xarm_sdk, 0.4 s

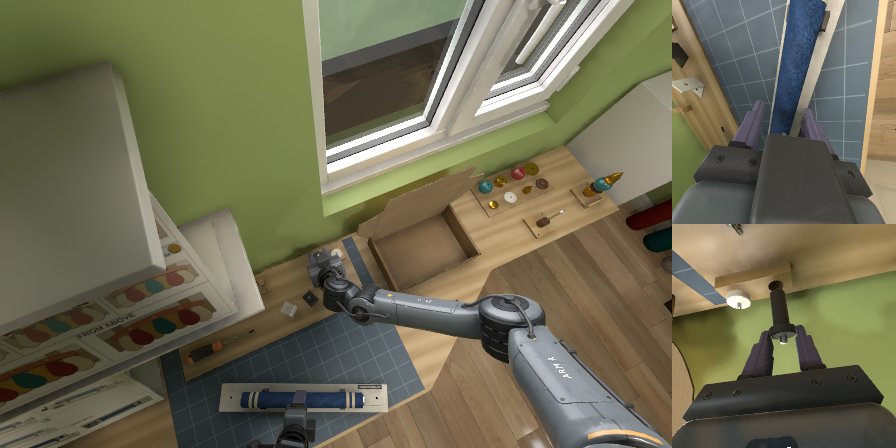R 450 53 115, 64 28 -71, -39 92 1, 33. L 48 93 89, 31 0 -95, -95 1 -31, 54. Base. Head 0 69. Camera 216 0 987, 36 0 -93, 0 -100 0
right.set_servo_cartesian([450.3, 53.4, 115.1, 179.3, 44.4, -157.8])
right.set_gripper_position(302)
left.set_servo_cartesian([47.5, 93.5, 88.7, -161.7, 0.1, -90.3])
left.set_gripper_position(490)
base.move(0.0, 0.0, 0.0)
head.move(0.0, 68.8)

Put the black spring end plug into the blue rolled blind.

right.set_servo_cartesian([386.8, 15.3, 126.6, 165.6, 28.4, -184.7])
right.set_gripper_position(205)
left.set_servo_cartesian([77.7, 83.1, 120.3, -160.8, -15.3, -69.5])
left.set_gripper_position(462)
base.move(-0.2, 0.0, 0.0)
head.move(-0.1, 68.7)
